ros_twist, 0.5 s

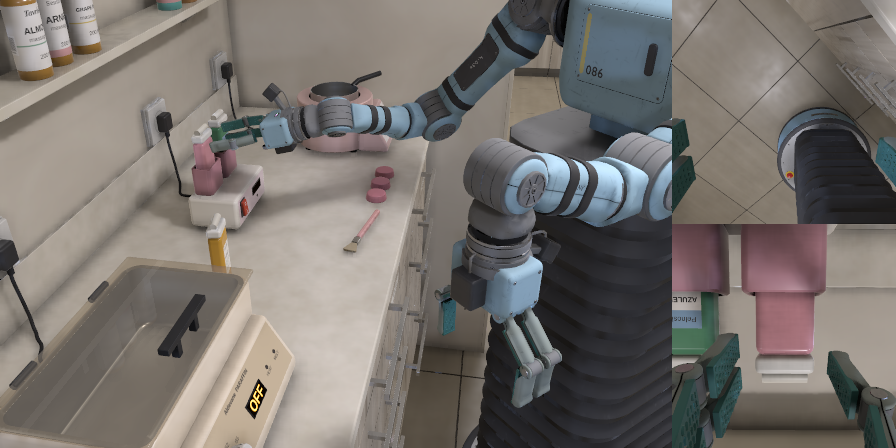R 530 -540 189, 68 -68 -25, 71 71 0, 63. L 553 212 175, 0 0 -100, 0 -100 0, 120. Camera 985 604 681, -46 -74 -50, -84 54 -3

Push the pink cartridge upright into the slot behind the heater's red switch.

right_twist: {linear: {x: -0.114, y: 0.113, z: 0.070}, angular: {x: 0.00, y: 0.00, z: 0.00}}
right_gripper: {position: 0.063}
left_twist: {linear: {x: 0.000, y: 0.000, z: 0.000}, angular: {x: 0.00, y: 0.00, z: 0.00}}
left_gripper: {position: 0.120}
